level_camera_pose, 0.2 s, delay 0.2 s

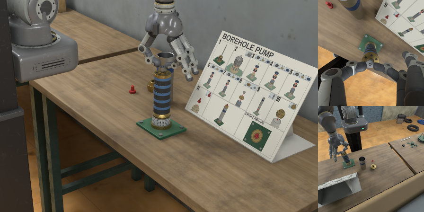R 24 589 1489, 0 100 0, 90 0 -43, 15, tips 0 -23 158, 30 95 176, 0 16 160, -30 99 175. Base. Camera 806, 1 44 90, 100 -2 0
R506647622500600500590500457015t500500500i500500500m500500500r500500500 B500500500

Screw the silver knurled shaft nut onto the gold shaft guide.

R506648622500600500543500410000t500505498m500492497
